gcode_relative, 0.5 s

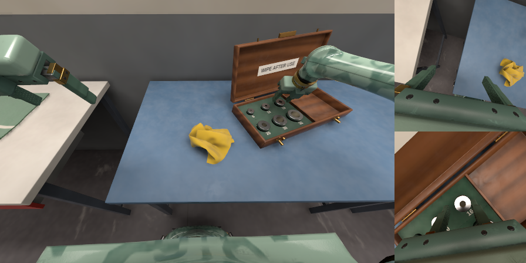R 624 -395 66, 36 -6 -93, -14 -99 1, 49. L 408 280 262, 34 0 -94, 0 -100 0, 110. Base. Camera 170 -3 444, 60 -2 -80, -4 -100 0

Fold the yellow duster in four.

T1 G91 G1 X-32.9 Y76.2 Z8.9 A-3.3 B6.5 C33.1 S39.3
